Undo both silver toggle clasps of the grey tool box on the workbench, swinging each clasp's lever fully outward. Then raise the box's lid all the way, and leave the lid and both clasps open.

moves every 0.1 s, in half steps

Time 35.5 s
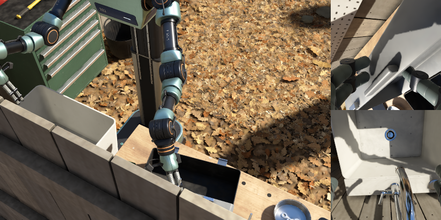C550 R324791515500600500587500451126t500425646i512574647m488574647e361759581 L508793398519577439477564573043t500530646i512471647m488471646e506759513

hold
hold
hold
L501484506t500508500i500491500m500492500
L500468510t500517500i500483500m500484500
L501454525t500520500i500480500m500480500
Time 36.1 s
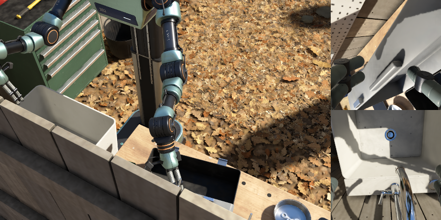C550 R324791515500600500587500451126t500425646i512574647m488574647e361759581 L508789399519577439477564573065t500542646i512460647m488460647e507759513

L502452546m500486500
L513464571496500499500
L526482588494500499500t500502500
L535494602494500499500
L538494605494500499500
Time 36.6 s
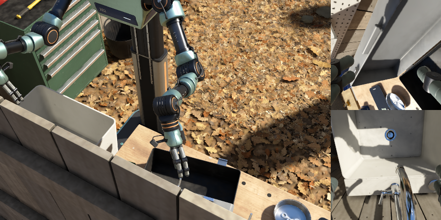C550 R324791515500600500587500451126t500425646i512574647m488574647e361759581 L513783419520574436477568570085t500552646i512450647m488450647e525769524

L537496609492500498500
L534496604492500498500
L523498583
L511498543500500500500
L501498513
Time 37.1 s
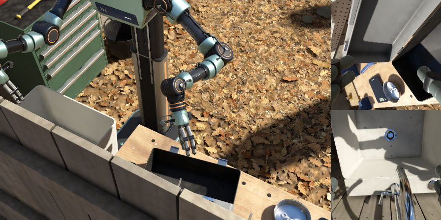C550 R324791516500600500587500451126t500425646i512574647m488574647e361759581 L519782437521570432479571567085t500552646i512450647m488450647e554760538

hold
hold
hold
hold
L504496509
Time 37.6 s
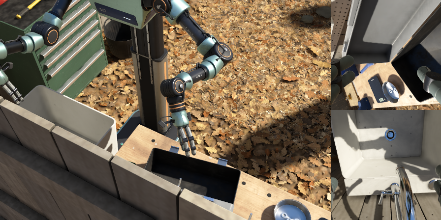C550 R324791515500600500587500451126t500425646i512574647m488574647e361759581 L519783437521571433478571567085t500552646i512450647m488450647e554760538

hold
hold
L500498502
hold
L501496504
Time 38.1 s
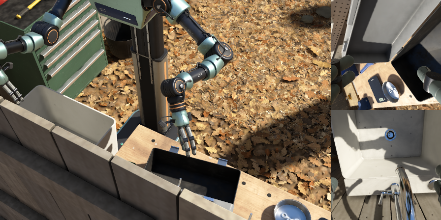C550 R324791515500600500587500451126t500425646i512574647m488574647e361759581 L519783437521571433478571567085t500552646i512450647m488450647e554759538

hold
hold
hold
hold
hold
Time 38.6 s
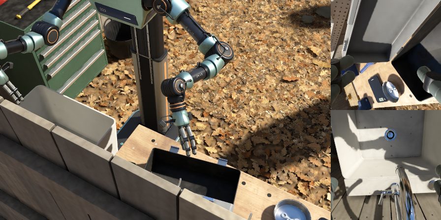C550 R324791515500600500587500451126t500425646i512574647m488574647e361759581 L519783437521571433478571567085t500552646i512450647m488450647e554759538

hold
hold
hold
hold
hold
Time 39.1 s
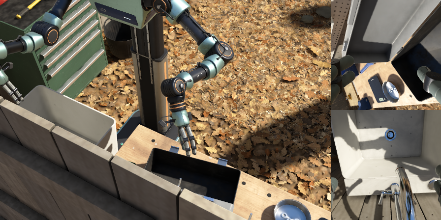C550 R324791515500600500587500451126t500425646i512574647m488574647e361759581 L519783437521571433478571567085t500552646i512450647m488450647e554759538

done
